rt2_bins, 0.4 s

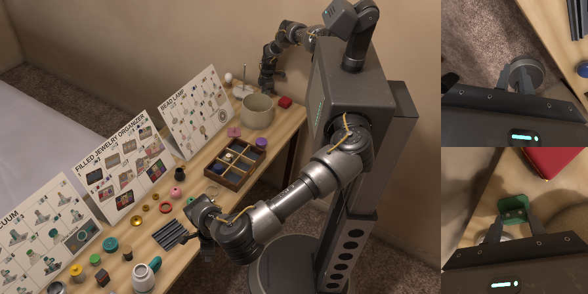R 233 -752 36, 0 0 -100, -33 95 0, 49. L 457 303 132, 0 0 -100, 8 -100 0, 20. Base. Camera 378 1030 1410, 4 -70 -71, -100 -6 1

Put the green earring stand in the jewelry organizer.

0 128 128 133 129 128 128 164 128 128 128 128 128 128 209 128 128 128
